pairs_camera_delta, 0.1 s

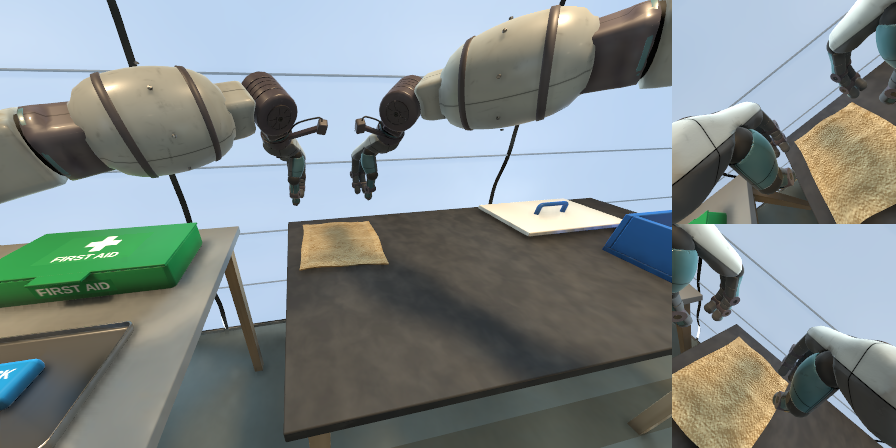R 82 -98 652, 1 88 48, -35 -44 83, 29, tips 21 33 153, 30 83 155, 6 83 155. L -108 -81 622, 0 88 48, 4 48 -88, 30, tips 21 -33 153, 30 -83 155, 6 -83 154. Base. Head -11 29. Camera 407, 0 -88 -48

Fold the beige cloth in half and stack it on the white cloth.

R: position x=+2 y=+5 z=+4 grip=+1 thumb thumb_x=+0 thumb_y=+0 thumb_z=+0 middle middle_x=+0 middle_y=+0 middle_z=+0 | L: position x=+3 y=+3 z=+4 grip=-1 thumb thumb_x=+0 thumb_y=+0 thumb_z=+0 index index_x=+0 index_y=+1 index_z=+0 middle middle_x=+0 middle_y=+1 middle_z=+0 | base forward=+0 left=+0 turn_left=+0.0 | head pan=-0.1 tilt=+0.0
